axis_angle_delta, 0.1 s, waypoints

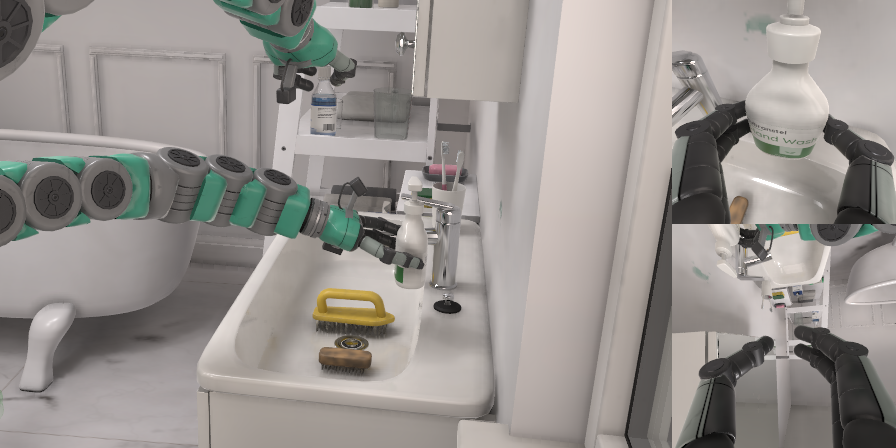R 751 -236 410, 85 15 -50, -18 98 0, 22, tips 0 -20 145, 12 19 147, -12 19 147. L 877 -336 128, 49 -80 -34, -85 -53 0, 70, tips 0 46 145, 12 -41 146, -12 -42 146. Camera -226 -742 578, 85 41 -33, 45 -89 3

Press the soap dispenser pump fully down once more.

right position: -0.3 -0.2 0.1; rotation: -0.12 0.97 0.19 0.6; gripper: 2.2; thumb: 0.0 0.0 0.0; index: 0.0 0.1 0.0; middle: 0.0 0.0 0.0
left position: -1.5 -4.8 -0.9; rotation: 0.00 0.00 -1.00 3.5; gripper: 5.6; thumb: 0.0 -2.8 -0.5; index: 0.0 2.3 -0.4; middle: 0.0 2.2 -0.3
